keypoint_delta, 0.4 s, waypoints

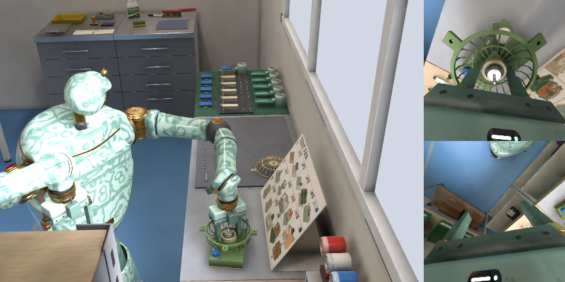R -406 836 965, 0 100 0, 63 0 78, 110. L 19 1035 1167, 2 100 1, 91 -2 41, 58. Base. Camera 1113, -2 50 86, 100 3 0

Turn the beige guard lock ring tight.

L502500500449500542543499458 B500500500
